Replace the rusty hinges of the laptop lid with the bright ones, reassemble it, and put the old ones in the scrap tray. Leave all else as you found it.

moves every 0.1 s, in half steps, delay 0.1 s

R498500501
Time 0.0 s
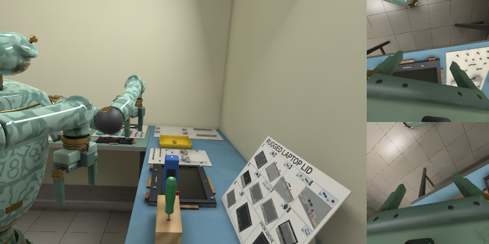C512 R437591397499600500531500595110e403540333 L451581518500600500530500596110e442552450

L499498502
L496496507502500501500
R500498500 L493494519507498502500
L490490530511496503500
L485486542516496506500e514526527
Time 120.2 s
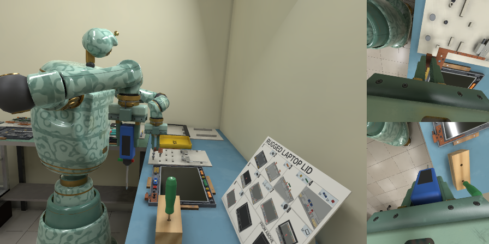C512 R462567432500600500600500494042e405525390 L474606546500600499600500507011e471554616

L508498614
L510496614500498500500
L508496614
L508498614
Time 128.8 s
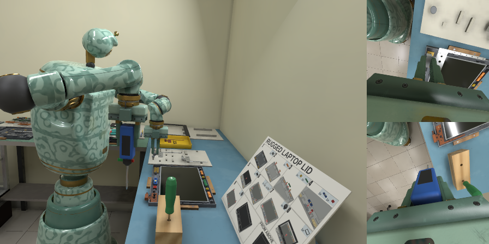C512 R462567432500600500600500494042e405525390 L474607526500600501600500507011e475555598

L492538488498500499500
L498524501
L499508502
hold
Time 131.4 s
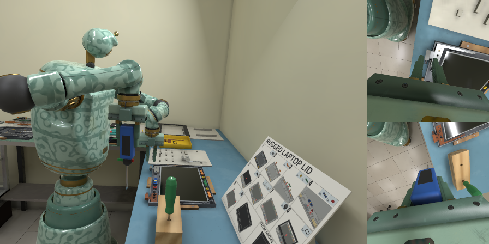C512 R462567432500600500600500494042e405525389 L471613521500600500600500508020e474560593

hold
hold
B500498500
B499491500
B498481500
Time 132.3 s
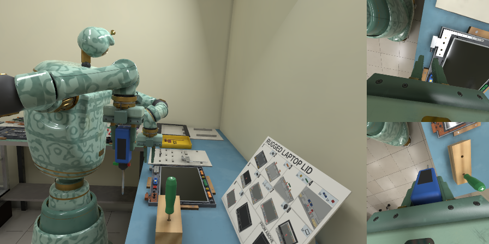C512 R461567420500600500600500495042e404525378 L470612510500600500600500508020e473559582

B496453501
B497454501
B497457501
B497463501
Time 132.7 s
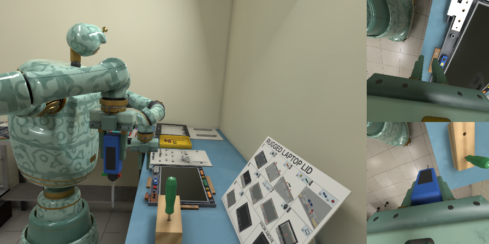C512 R458567401500600500600500495042e402525359 L467612490500600500600500509020e470559562

B497470501
B498479500
B499489500
hold
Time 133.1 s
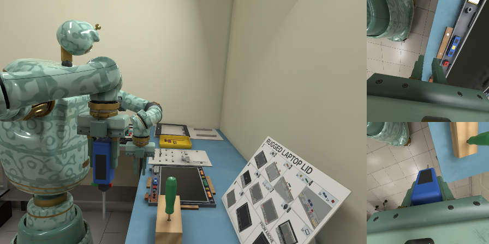C512 R456567388500600500600500495042e400525346 L465612477500600501600500509020e468559549

hold
hold
hold
L503498495500500500495
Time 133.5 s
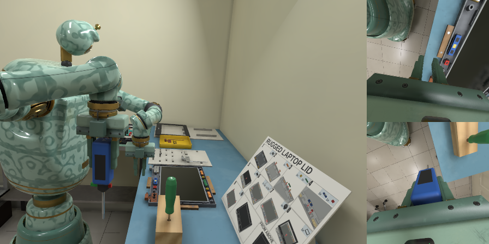C512 R457567387500600500600500495042e400525345 L465612477500600500600500509020e468559549

L519496474
L539494447
L552492427500502500500
L558492419
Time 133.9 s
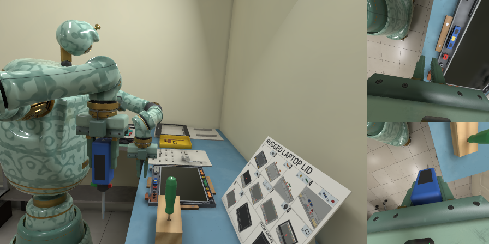C512 R456567387500600500600500495042e400525345 L470611471500600500600500509015e469558543

L557498423499502498500
L548510436498502499500
L530524460
L512534484
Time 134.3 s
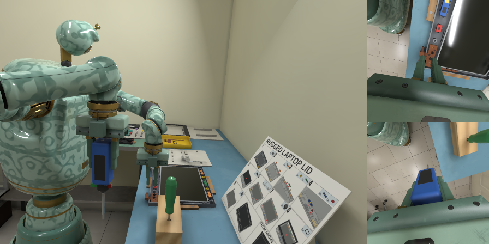C512 R456567387500600500600500495042e400525345 L481612455499600501600501507015e468555526

L501524498
L500508500
hold
hold
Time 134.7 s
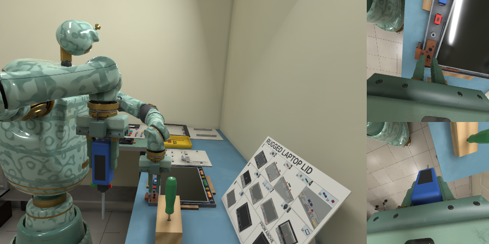C512 R456567387500600500600500495042e400525345 L483616453500600500600500507015e466558523

L501514502
L501526502
L500528500
L500522500
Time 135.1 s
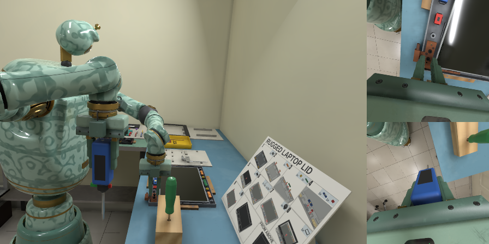C512 R456567387500600500600500495042e400525345 L483620453500600500600500507015e466559523

hold
hold
hold
L498500501500500500493
hold
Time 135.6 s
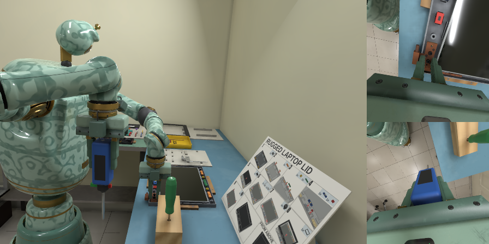C512 R456567387500600500600500495042e400525345 L483622453500600500600500507015e465561523

hold
hold
hold
L500498500500500500497
L500498500500500500507
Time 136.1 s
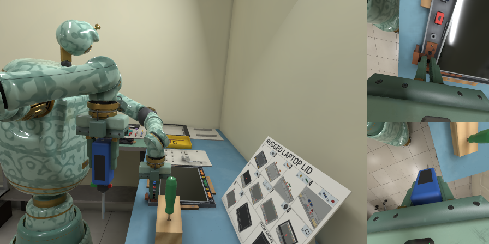C512 R457567387500600500600500495042e400525345 L483622453500600500600500507009e465561523

hold
hold
hold
hold
L499486502
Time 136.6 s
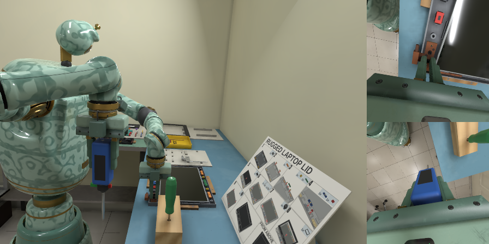C512 R456567387500600500600500495042e400525345 L483622453500600500600500507009e465561523

L499470502500504500500
L498454507500516500500
L498448513500528500500
L498450528500534500500
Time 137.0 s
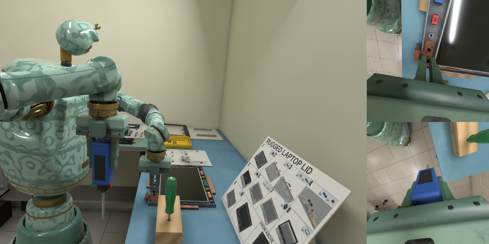C512 R456567387500600500600500495042e400525345 L483615454500600499600500499009e467558524

L497458540502536499500
L496468551500538500500
L496480557501538502500
L495490562501538502500
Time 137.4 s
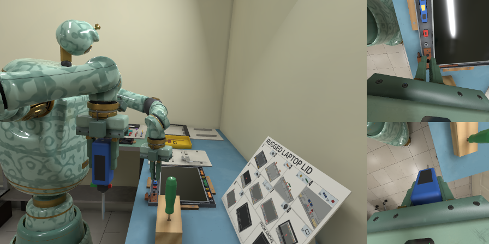C512 R456567387500600500600500495042e400525345 L483607463501600499596499472009e470551533

L495494562502538501500
L493498562502538501500
L495500562500538500500
L495498562500538500500
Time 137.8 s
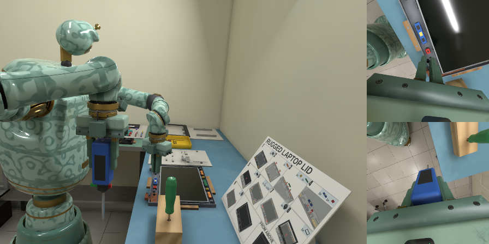C512 R456567387500600500600500495042e400525345 L482607476500600500584500446009e471548546

L495498564500536500500
L495500564501536502500
L495500562501538502500
L495498562502538499500
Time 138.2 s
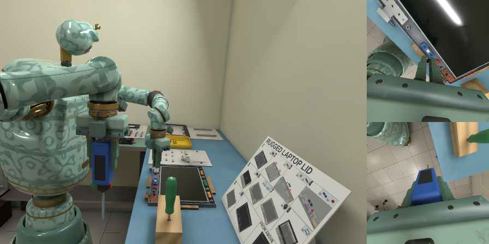C512 R456567387500600500600500495042e400525345 L481606490500600499566499425009e470545559

L495498562502538499500
L495500562501538502500
L495504564501536502500
L495508562500536500500
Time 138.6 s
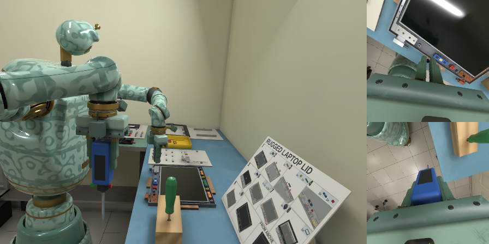C512 R456567387500600500600500495042e400525345 L480607503500600499543500410009e466542571

L494514560500538500500
L495524554502538499500
L496536543502536499500
L498544523500526500500
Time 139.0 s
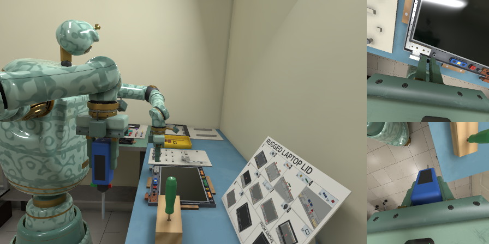C512 R456567387500600500600500495042e400525345 L479611515500600500516500401009e461541582

L498544509500512500500
L499526502500504500500
hold
L500500500
